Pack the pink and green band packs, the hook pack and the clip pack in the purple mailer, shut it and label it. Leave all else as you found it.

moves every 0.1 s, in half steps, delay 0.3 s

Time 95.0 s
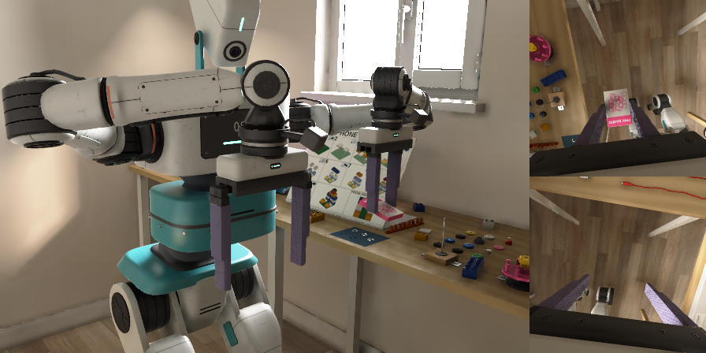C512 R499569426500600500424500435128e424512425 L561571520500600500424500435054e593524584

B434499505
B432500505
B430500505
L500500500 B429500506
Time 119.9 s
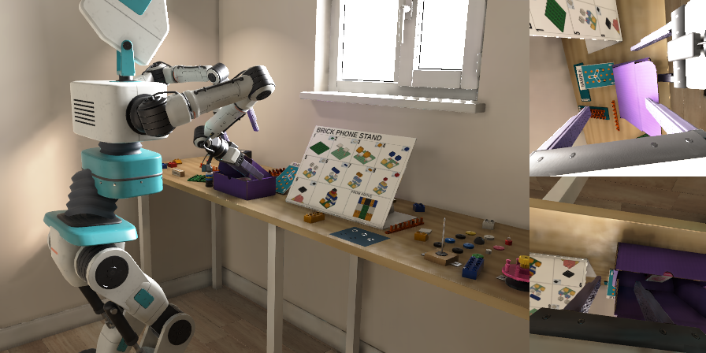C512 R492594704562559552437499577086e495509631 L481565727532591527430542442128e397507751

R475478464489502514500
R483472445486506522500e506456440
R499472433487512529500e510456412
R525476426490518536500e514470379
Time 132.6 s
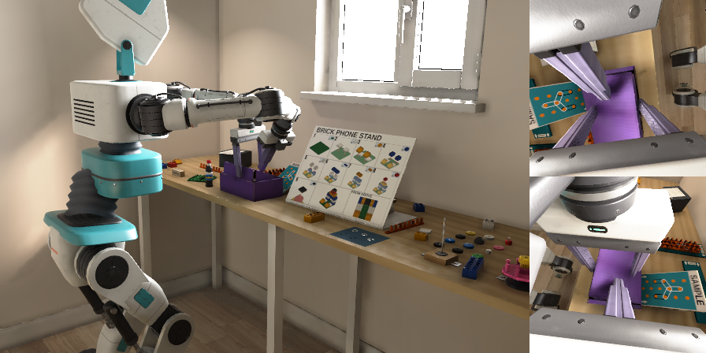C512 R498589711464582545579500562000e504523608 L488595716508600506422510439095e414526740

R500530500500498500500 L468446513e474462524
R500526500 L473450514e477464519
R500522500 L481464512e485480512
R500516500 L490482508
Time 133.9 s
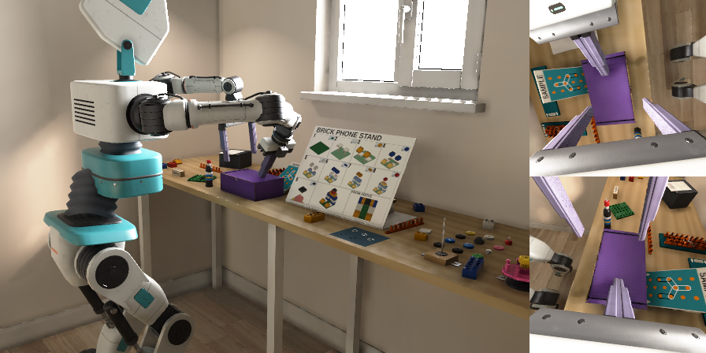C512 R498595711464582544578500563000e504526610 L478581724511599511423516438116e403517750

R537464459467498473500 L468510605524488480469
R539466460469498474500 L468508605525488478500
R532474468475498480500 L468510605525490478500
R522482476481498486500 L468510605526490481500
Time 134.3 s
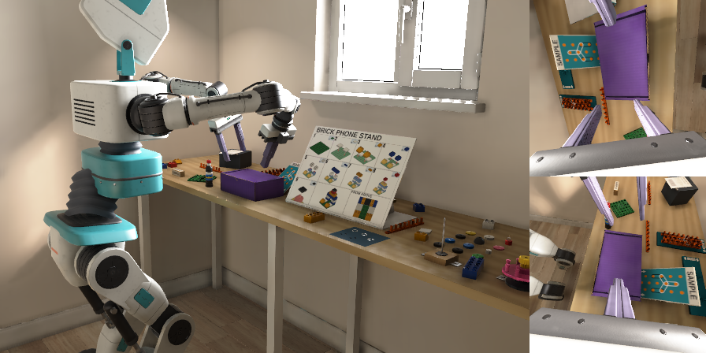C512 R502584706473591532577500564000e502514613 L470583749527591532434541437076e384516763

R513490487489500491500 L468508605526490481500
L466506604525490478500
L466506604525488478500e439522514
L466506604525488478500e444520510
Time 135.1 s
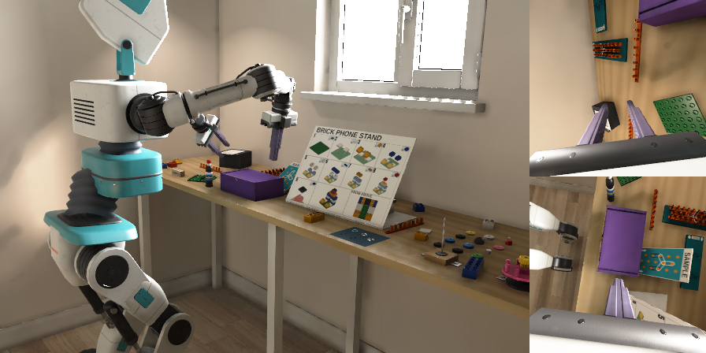C512 R509579700487598516577500564000e500507616 L457587792543562565461578451045e359524771

L486514595519492484500e488524500
L501522585514494490500e514518500
L517524564
L519520545501500498500
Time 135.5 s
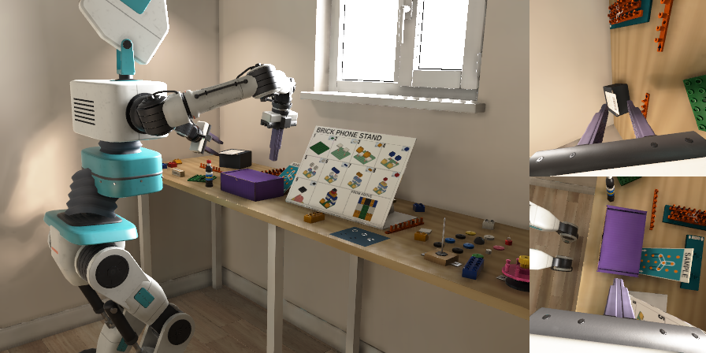C512 R508579700487598516577500564000e500507616 L449589817545540580479592466045e350533771

L512512522
hold
hold
hold
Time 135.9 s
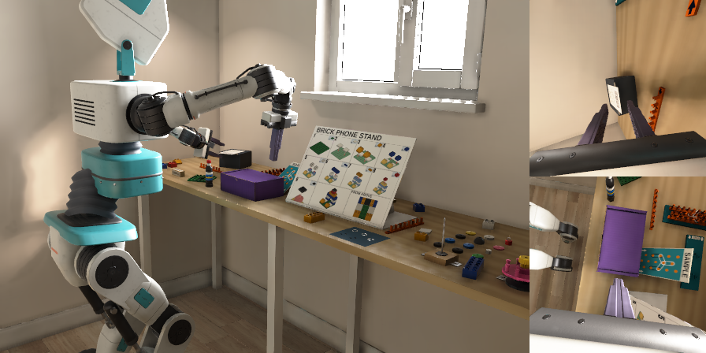C512 R509579700487598516577500564000e500508616 L451593829545535582483594469045e354535771

hold
hold
hold
L500498500
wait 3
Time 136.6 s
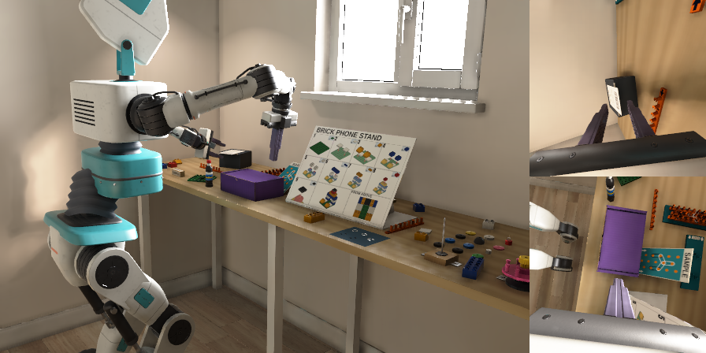C512 R509579700487598516577500564000e500508616 L452594830545535582483594469045e354536771

L506506513
L515510526
L518510528
L516506527
L514504527
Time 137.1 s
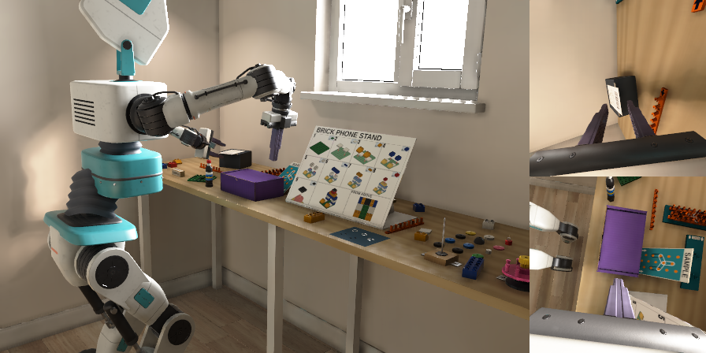C512 R508579700487598516577500564000e500508616 L452594831545535582483594469045e355536771

L513504525
L508502514
hold
hold
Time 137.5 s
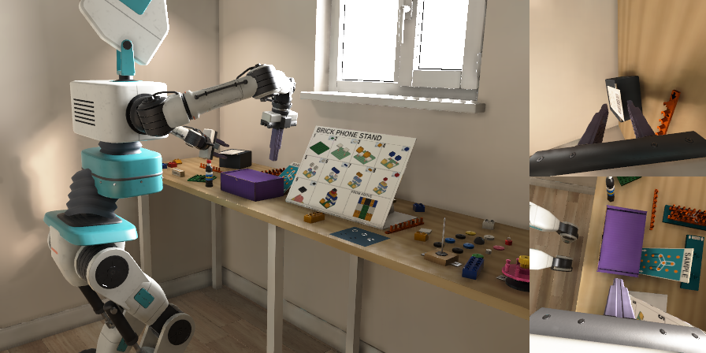C512 R509579700487598516577500564000e500508616 L456596838545535582483594469045e360538771

L500500500500500500460
L500500500500500500460
L500500500500500500460
hold
L500500500500500500475
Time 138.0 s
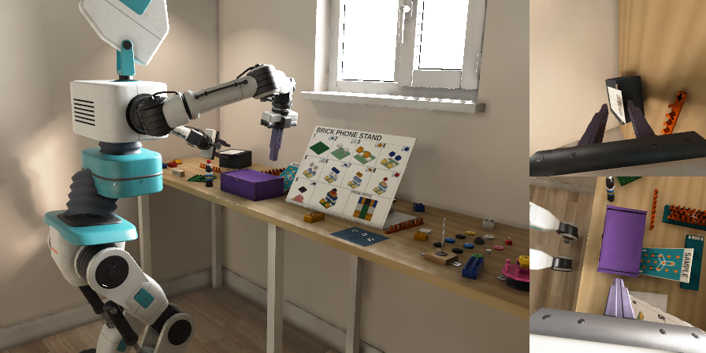C512 R509579700487598516577500564000e500508616 L457596839545535582483594469045e361538771

hold
hold
L500502500500500500500
L498498499
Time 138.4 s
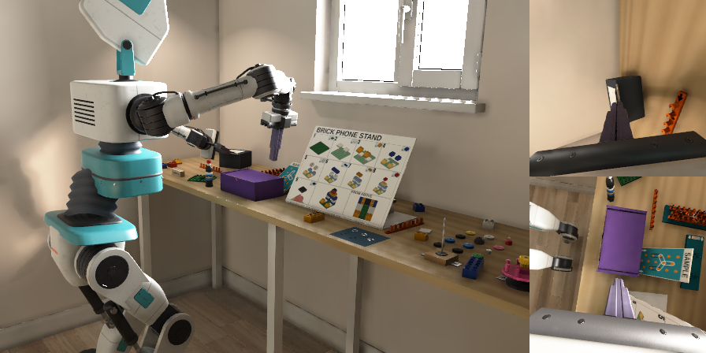C512 R509579700487598516577500564000e500508616 L457595839545535582483594469000e361538771

L499480497
L498458496e491476504
L495444492e488468504
L495440492e483466504
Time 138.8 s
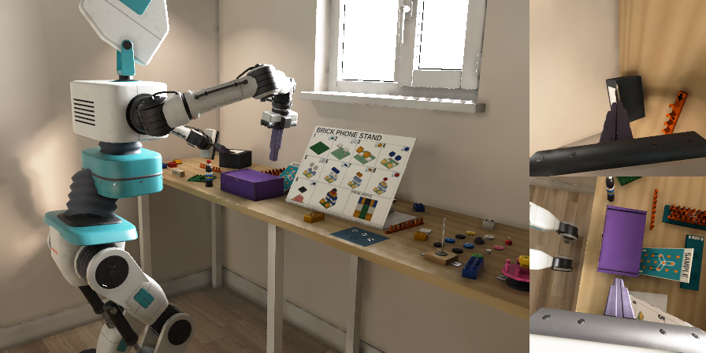C512 R509579700487598516577500564000e500508616 L457594839545535582483594470000e360537771

L495432485
L494426475500502500500
L512442454498518499500
L533470436498536499500
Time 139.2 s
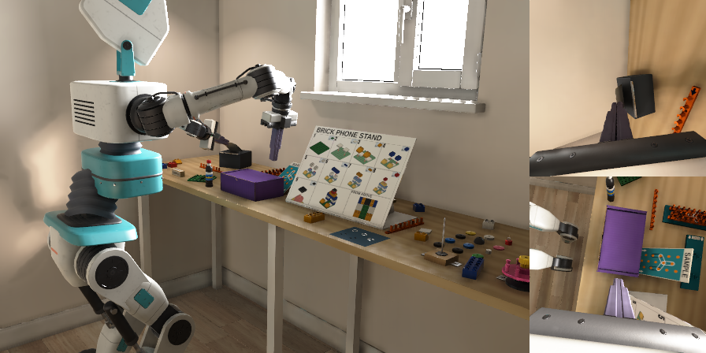C512 R509579700487598516577500564000e500508616 L456581837545535582483594469000e356530771

L545492424498548499500
L553502415498554496500e468500499
L552506408498556496500e475500499
L548508403498556499500e478500498
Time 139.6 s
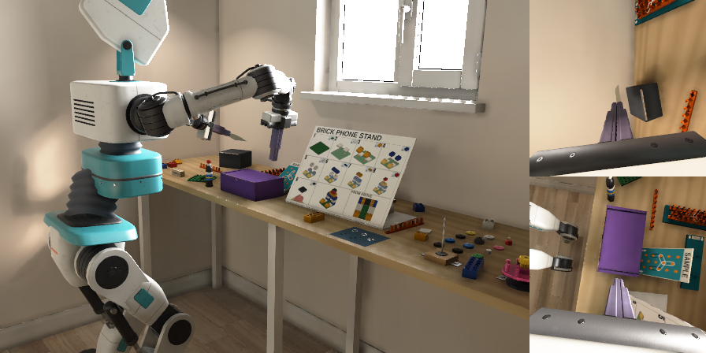C512 R508579700487598516577500564000e500508616 L461573824563536569477593473000e347527771

L544508403499556497500e487504499
L542502399500556496500
L537500396501556498500
L533496393499556497500
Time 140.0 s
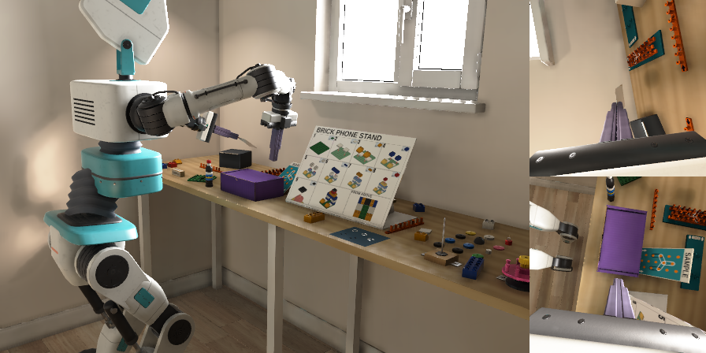C512 R508579700487598516577500564000e500507616 L471574806584535541470594482000e344527771

L530494391500556496500
L526494389500556496500
L522494389500556496500
L518496387500556496500
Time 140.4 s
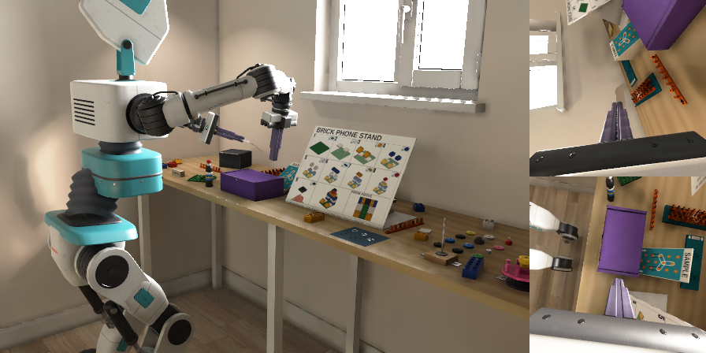C512 R509579700487598516577500564000e500507616 L480574780595532499468595497000e345527771

L514504386502554497500
L510510386503554499500
L504518387503554502500
L502524395502552504500
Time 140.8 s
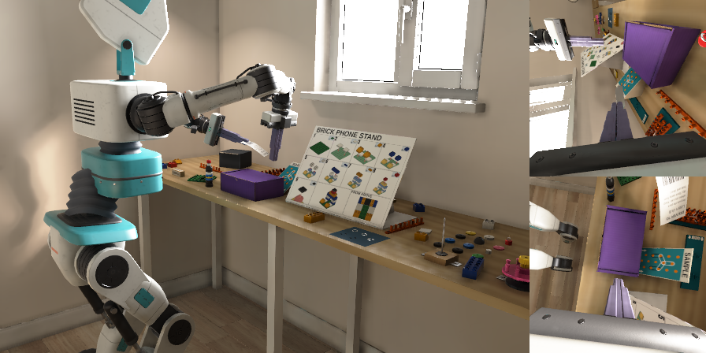C512 R509579700487598516577500564000e500507616 L484573759589530465472595509000e352529771

L502524414502542504500
L500518436503530502500
L498508466503516502500
L499502490502506501500
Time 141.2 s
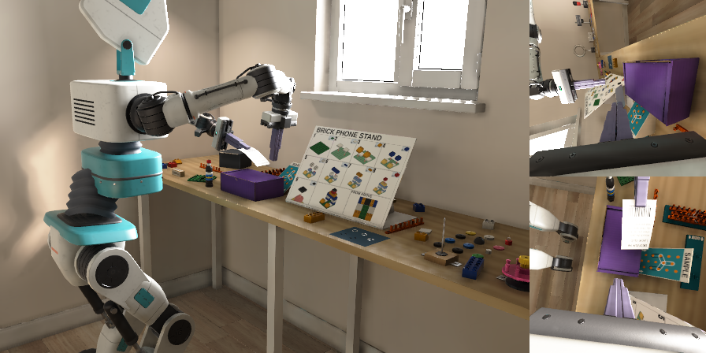C512 R509579700487598516577500564000e500507616 L485577735568532434476595522000e367530770

hold
hold
R488508516495498497500 L502518497e508502498
R474518534489498491500 L502536497
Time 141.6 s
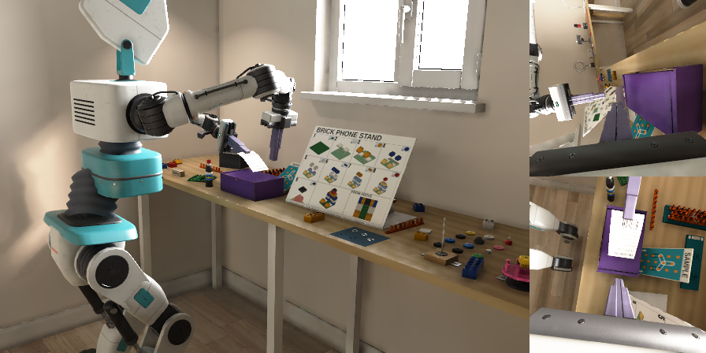C512 R508579700487598516577500564000e500507616 L485579729560534428478594526000e374531768

R462528550484500488500 L498542503
R456534555483502485500 L493538512
R457544554485500486500 L491534511
R464550546487500490500 L492534509
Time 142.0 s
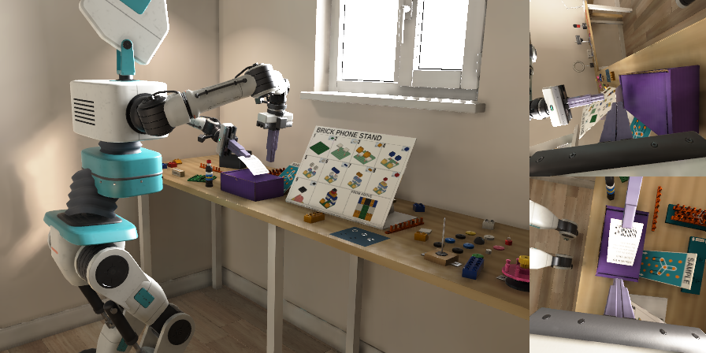C512 R504582706492599508576501565000e497507627 L485585729560534428478594526000e375534768

R476548532494500494500 L495530508
R485542517 L497526505
R494536506 L499514502
R499530502 L498504499
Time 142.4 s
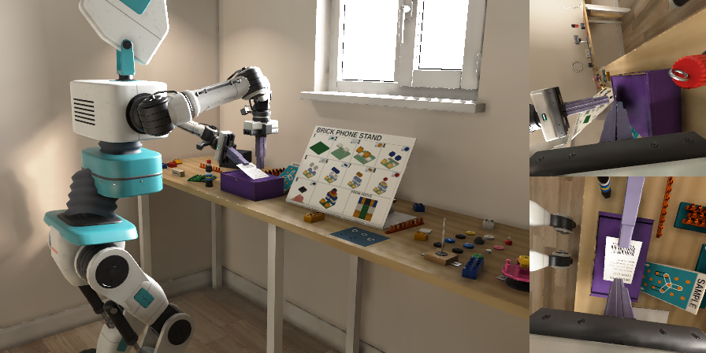C512 R496591716499600499576501564000e490510641 L483591731560534428478594526000e375537767

R500522500
R500516500
R500516500
hold
